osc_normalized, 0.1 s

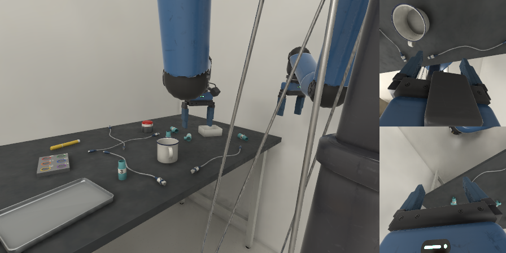R 387 -421 199, 0 0 -100, 0 100 0, 94. L 461 -27 156, 0 0 -100, 0 -100 0, 94. Base. Camera -226 326 361, 87 -41 -27, -41 -91 5

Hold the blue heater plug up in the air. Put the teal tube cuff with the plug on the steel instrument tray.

[0.000, 0.000, 0.000, 0.000, 0.000, 0.000, -1.00, 0.000, 0.000, 0.000, 0.000, 0.000, 0.000, -1.00, -0.002, 0.001, 0.000]
